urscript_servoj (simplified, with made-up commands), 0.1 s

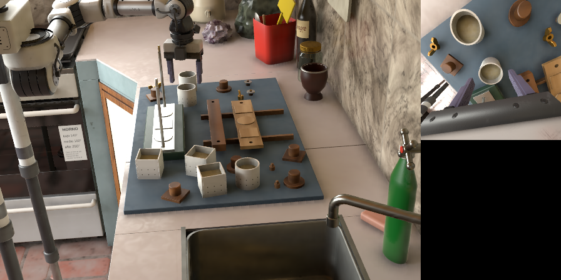R joints -88 100 83 112 -102 -93 80, 627 229 95, 0 0 -100, 96 -27 0, 76. Torso joints 672. Base. Camera 641 -1421 767, 3 88 -48, 100 -6 -6
servoj([-1.5318, 1.7371, 1.4450, 1.9632, -1.7722, -1.6239, 1.3964])
rq_move(80)
set_torso([0.672])
set_base([0.000, 0.000, 0.0000])

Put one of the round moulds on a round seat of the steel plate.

servoj([-1.5351, 1.7051, 1.4784, 1.9799, -1.7305, -1.6034, 1.3894])
